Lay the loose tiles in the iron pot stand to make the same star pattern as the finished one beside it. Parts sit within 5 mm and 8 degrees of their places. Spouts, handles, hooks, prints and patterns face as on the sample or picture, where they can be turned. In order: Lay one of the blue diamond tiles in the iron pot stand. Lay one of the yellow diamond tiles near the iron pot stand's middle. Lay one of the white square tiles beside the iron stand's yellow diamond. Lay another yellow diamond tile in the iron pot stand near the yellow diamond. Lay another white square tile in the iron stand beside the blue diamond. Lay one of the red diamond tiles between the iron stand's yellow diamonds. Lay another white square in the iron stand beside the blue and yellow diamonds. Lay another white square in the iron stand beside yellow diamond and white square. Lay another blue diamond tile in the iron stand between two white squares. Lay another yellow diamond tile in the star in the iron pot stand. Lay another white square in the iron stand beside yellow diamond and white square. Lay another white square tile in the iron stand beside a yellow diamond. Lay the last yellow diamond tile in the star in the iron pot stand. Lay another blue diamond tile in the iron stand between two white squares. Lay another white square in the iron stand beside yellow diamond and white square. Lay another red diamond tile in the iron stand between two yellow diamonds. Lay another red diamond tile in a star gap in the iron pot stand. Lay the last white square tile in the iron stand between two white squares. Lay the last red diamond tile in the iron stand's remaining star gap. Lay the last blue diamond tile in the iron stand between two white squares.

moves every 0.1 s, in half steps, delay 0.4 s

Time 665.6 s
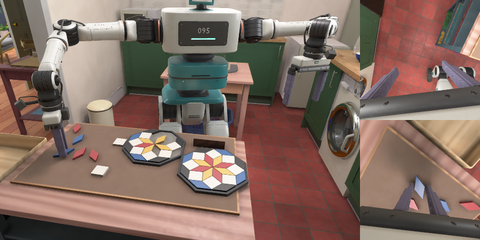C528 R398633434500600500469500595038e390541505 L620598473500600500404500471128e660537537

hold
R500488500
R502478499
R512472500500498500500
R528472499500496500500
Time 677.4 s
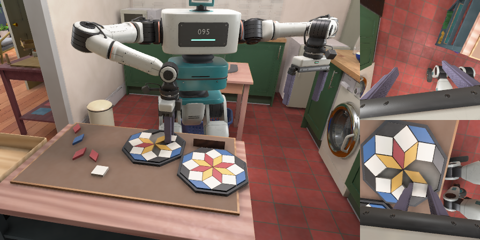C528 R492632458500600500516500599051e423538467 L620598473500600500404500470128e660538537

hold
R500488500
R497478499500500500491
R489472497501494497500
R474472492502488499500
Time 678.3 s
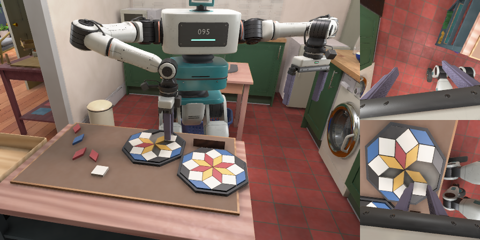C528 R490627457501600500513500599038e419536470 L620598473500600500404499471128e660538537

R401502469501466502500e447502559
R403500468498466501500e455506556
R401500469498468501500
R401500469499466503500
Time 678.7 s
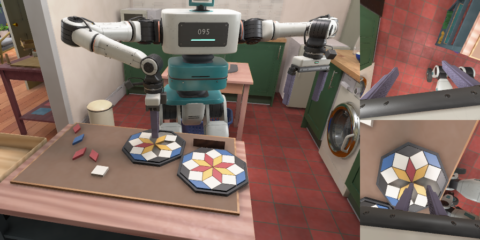C528 R474625452501600500492500600038e405536481 L620598473499600500404499471128e660538537

R404500470501466502500
R404500470500466500500
R401504469498466501500
R404508470499466503500
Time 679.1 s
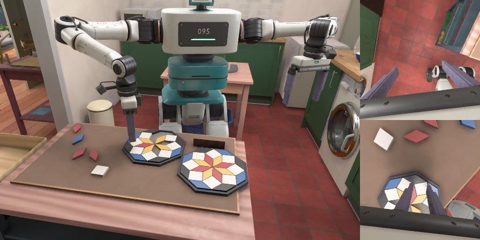C528 R452625445501600500468500595038e396538494 L620598473500600500404499470128e660537537

R411510473499466503500
R422512475498468501500
R438512479500474500500
R458512486501480502500
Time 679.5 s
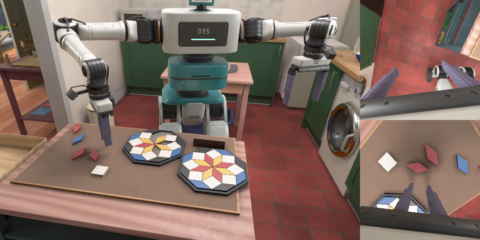C528 R431625438501600500445500583038e392540501 L620598473500600500404499471128e660537537

R476508491499488503500
R488504496498494501500
hold
R499500498
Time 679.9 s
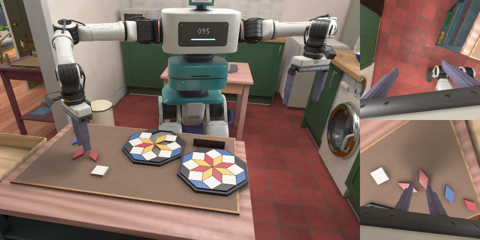C528 R415628434501600501428500569038e392541502 L620598473500600500404500470128e660537537

hold
hold
R500510500
R501518502
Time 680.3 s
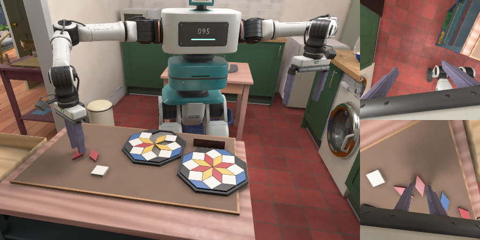C528 R413629433500600500425500566038e392542502 L620598473500600500404500470128e660537537

R501520502
R500514500e504496495
hold
hold
hold
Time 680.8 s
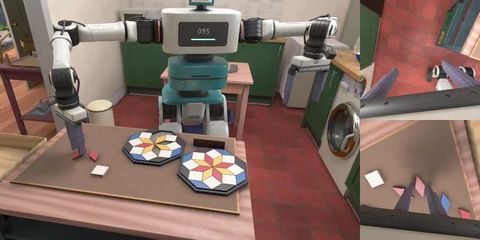C528 R413631433500600500425500566038e392542502 L620598473500600500404500470128e660537537

R500502500500500500485
hold
R500500500
hold
hold
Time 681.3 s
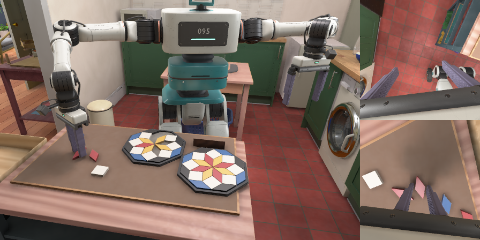C528 R413633433500600500425500566038e392541501 L620598473500600500404500471128e660537537

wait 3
R500488500
R503478501
R514472503500506500500
R528472507500514500500
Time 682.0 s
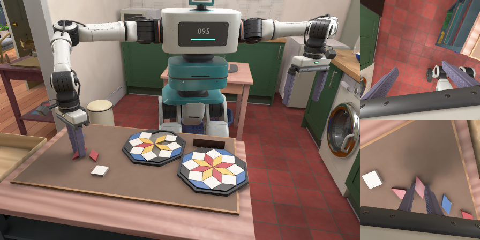C528 R413633433500600500425500566028e392541501 L620598473500600500404500470128e660537537

R554478511501524502500
R580484516500532500500
R599492519500536500500
R605498522502538499500e519488465
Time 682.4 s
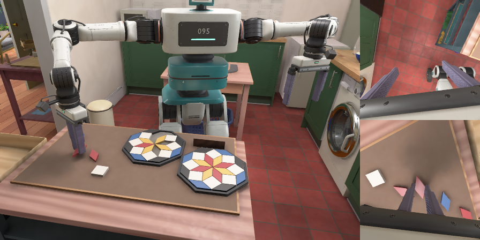C528 R415628433500600500427500569028e391541502 L620598473500600500404500470128e660537537

R608500523502538499500e523486458
R608500523499538498500e528486454
R609500525499538498500
R608500523501538497500
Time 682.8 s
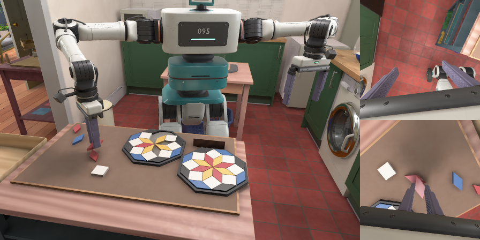C528 R433625437499600500446500584028e394539497 L620598473500600500404500470128e660537537

R608502523502538499500
R606506524502538499500
R598508522499538498500
R587508519499536498500e557494451
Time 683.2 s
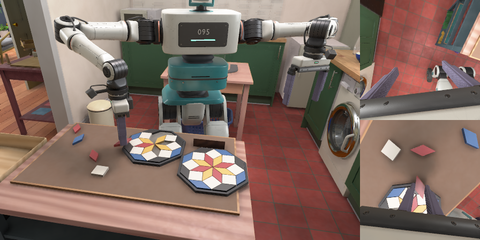C528 R457625442499600500472500596028e402536485 L620598473500600500404500471128e660538537

R568508515499530498500
R547508508499524498500
R526506505501514497500
R513502502502506499500
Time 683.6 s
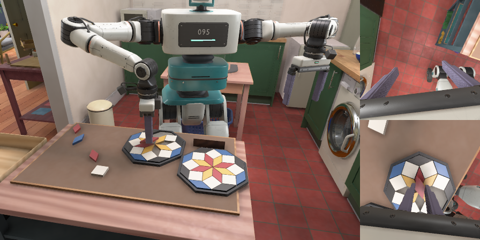C528 R479627447499600500500500600028e415536472 L620598473500600500404500470128e660538537

R506500501
hold
hold
hold
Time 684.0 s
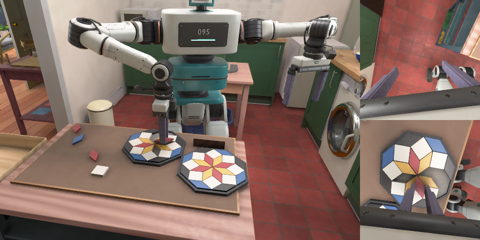C528 R488628449500600500515500599028e420536469 L620598473500600500404500471128e660538537

hold
R498502501500502500500
R497502499
R499504498
R500506500
R500506500
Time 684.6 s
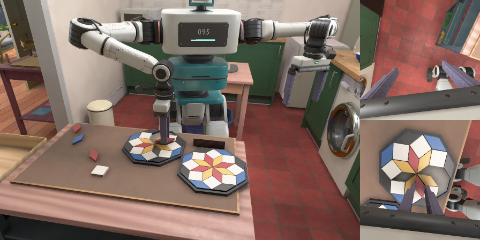C528 R488628449500600501515500599028e420536468 L620598473500600500404500470128e660538537

R500506500
R500506500
R500504500
R500502500
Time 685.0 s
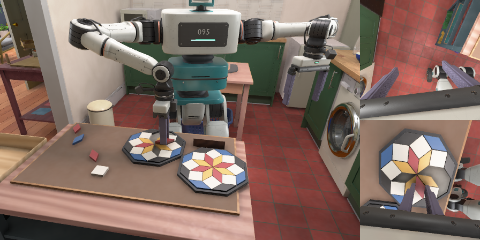C528 R488629449500600501516499599028e420537468 L620598473500600500404500470128e660538537

R500502500500500500510
R500502500500500500506
hold
hold
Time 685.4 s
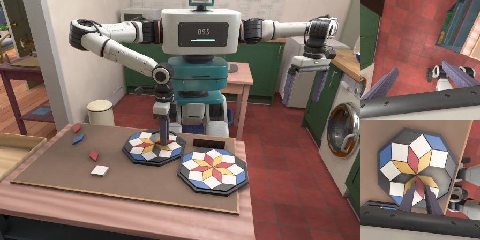C528 R488630449500600501516499599028e420537468 L620598473500600500404500470128e660538537

hold
hold
hold
hold
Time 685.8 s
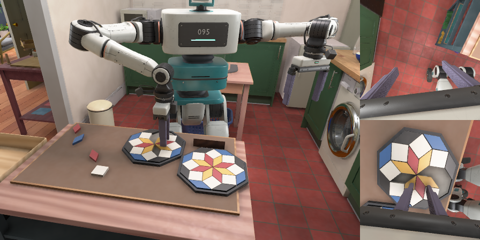C528 R488631449500600501516499599038e420537468 L620598473500600500404500470128e660538537

R500492500
R497482499497500499504
R488478496497504499500
R474478492500510500500
R447484483500516500500
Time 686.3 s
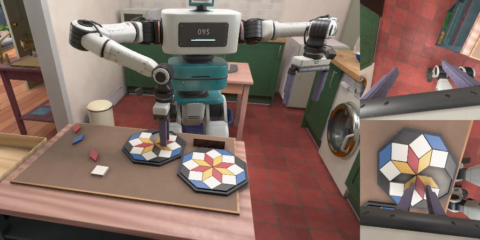C528 R488630449500600501516499599034e420537468 L620598473500600500404500470128e660538537

R422488475500522500500
R405494471500524500500e446500550
R398500468501524502500e449500550
R396500468501524502500e451504554
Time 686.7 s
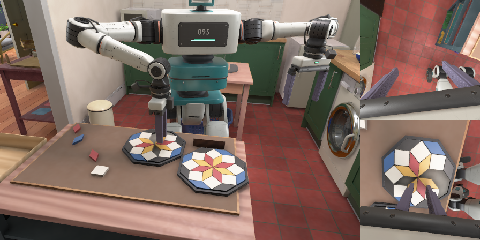C528 R482625447500600499523501597038e415535473 L620598473499600500404499470128e660538537

R394502469500524500500e459508551
R396504468500526500500
R398506468499526503500
R405510471499524503500
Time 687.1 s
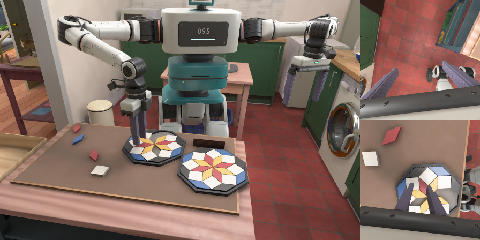C528 R460625440500600500540500592038e403536484 L620598473500600500404499470128e660537537

R416512474500522500500
R435514479500520500500
R454512486499516503500
R473508491
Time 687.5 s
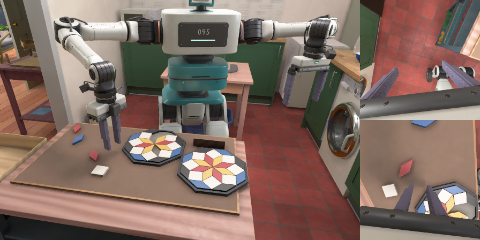C528 R438626433500600500557500582038e396539493 L620598473499600500404499470128e660538537

R488504496498504501500
R496502498
R498500501500500500500
R500500500
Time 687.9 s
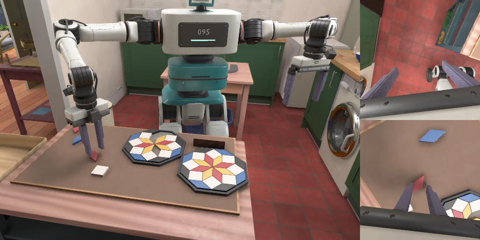C528 R427629430500600500566500575038e395540495 L620598473500600500404499470128e660538537

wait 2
R500508500
R500518500
R500520500
R502514499
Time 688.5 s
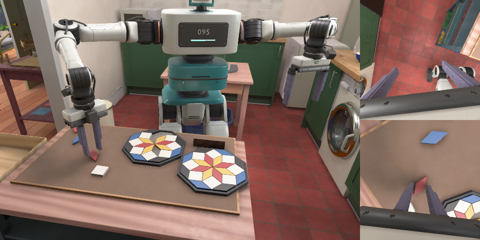C528 R426629430500600500566500575038e395540495 L620598473500600500404500470128e660538537

hold
R500502500
R500500500500500500485
hold
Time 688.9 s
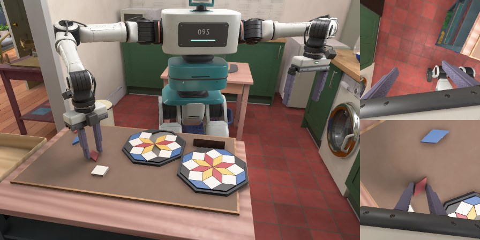C528 R426632430500600500566500575038e396541494 L620598473500600500404500471128e660538537

hold
hold
hold
hold
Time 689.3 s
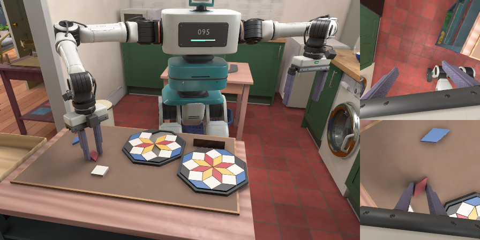C528 R426633430500600500567500575032e396541494 L620598473500600500404500471128e660538537

R500490500
R501478502
R511472503500502500500
R524472501500504500500e504482495
R548476506500506500500e509486485
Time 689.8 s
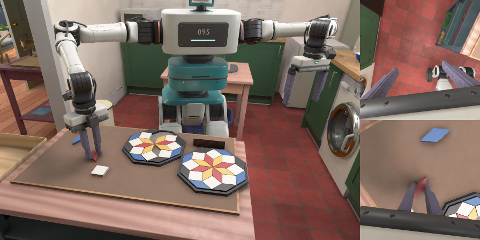C528 R426632430500600500566500575028e395541494 L620598473500600500404500470128e660538537

R569484509500508500500e514492477
R582494511502508499500e521492469
R591498510502510499500e529492459
R593500511500510500500e534490456
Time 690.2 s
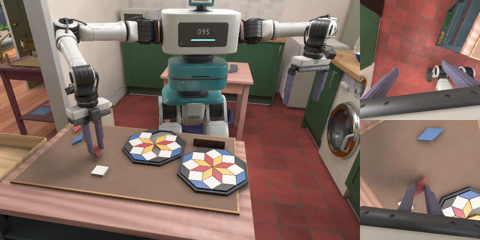C528 R432626431500600499569500573028e396538494 L620598473500600500404500470128e660537537

R592500512500510500500
R592502512499510498500
R592506512501508497500
R584508511502508499500
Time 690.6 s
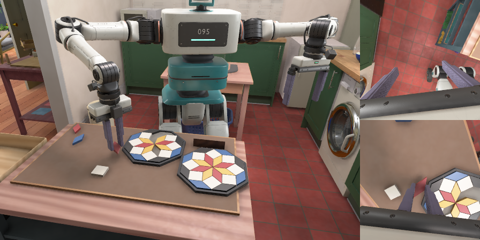C528 R451625433499600500574500568028e402536485 L620598473500600500404500470128e660537537

R575508511500510500500
R558508507499508498500
R541506505499506498500
R523506503
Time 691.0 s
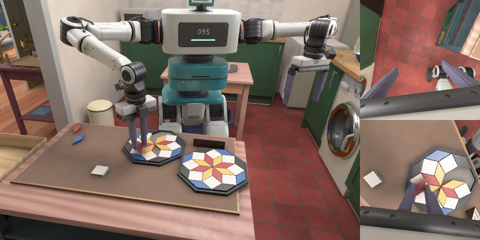C528 R471626435500600500578500562028e412536475 L620598473500600500404500470128e660538537

R510504501e510494494
R504500500
hold
R500500500
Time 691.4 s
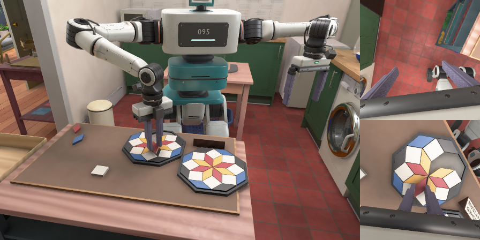C528 R481628437500600500581500559028e418537470 L620598473500600500404500471128e660538537

hold
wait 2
R498502501
R498504501
R500506500
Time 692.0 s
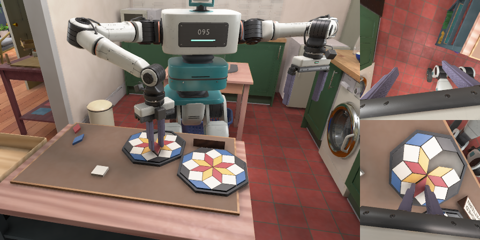C528 R481628437500600500581500559028e418536470 L620598473500600500404500470128e660538537

R500506500
R500506500
R500506500
R500506500
R500504500
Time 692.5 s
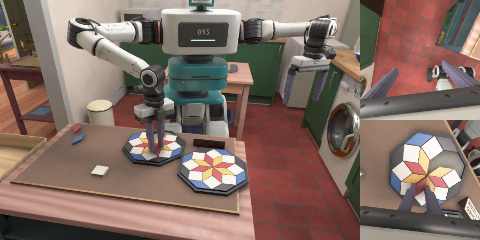C528 R481629437500600500581500559028e418536470 L620598473500600500404500470128e660538537

R500504500500500500510
R500502500500500500506
hold
hold
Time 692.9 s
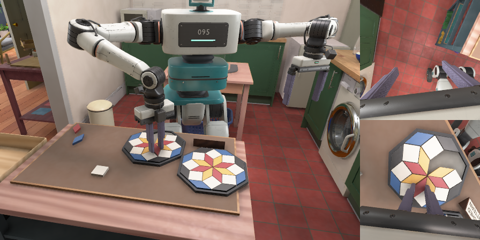C528 R481630437500600500581500559028e419537469 L620598473500600500404500470128e660538537

hold
hold
hold
hold
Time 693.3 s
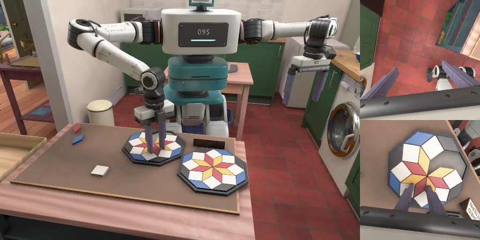C528 R481631437500600500581500559034e419537469 L620598473500600500404500470128e660538537

R500492500
R497482499500500500517
R491476494500494500500
R481478488500488500500
R464482475500480500500
R447488464500472500500
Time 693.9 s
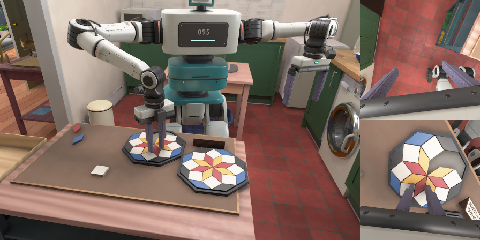C528 R481629437500600500581500559034e418536470 L620598473500600500404500470128e660538537

R437494459500468500500
R431500456500468500500
R429502452500468500500
R429500452500466500500
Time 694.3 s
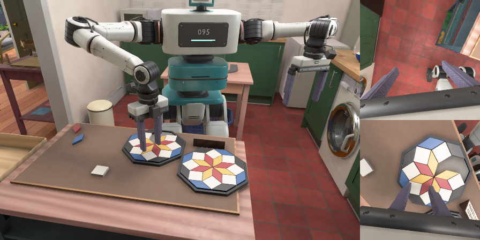C528 R473625432500600500571500570051e414535473 L620598473500600500404499471128e660538537

R430502454498466501500e491502508
R430508454498468501500e497504502
R435510455499468503500e500508500
R442514463501468502500e504512495
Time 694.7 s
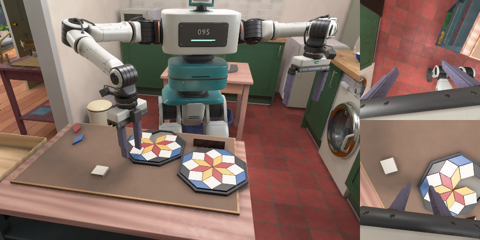C528 R458625421501600500552499585051e410537476 L620598473500600500404499470128e660538537

R456512471500474500500e506506494
R469512479498480501500e502506499
R483506487498488501500
R491504494
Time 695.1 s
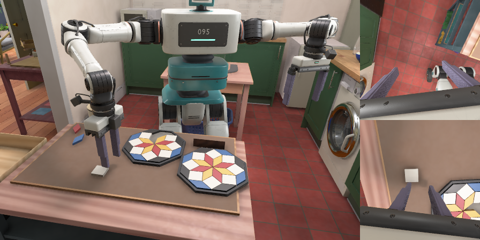C528 R444627412500600501530499595051e410539476 L620598473500600500404500470128e660537537

R498502497500498500500
hold
hold
hold
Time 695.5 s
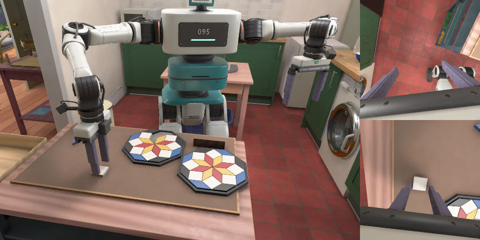C528 R439629409500600500520500598051e411540475 L620598473500600500404500470128e660538537

hold
R499510503
R499520503
R499522503
R500518500
hold
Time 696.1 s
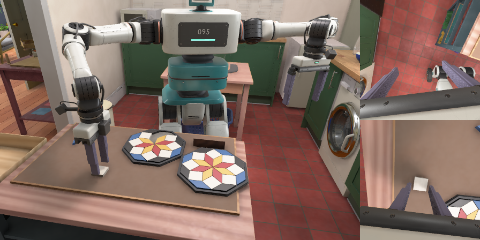C528 R439629409500600500520500598051e411541475 L620598473500600500404500470128e660538537

R500504500
R502500499498500501485
hold
R500500500500500500500
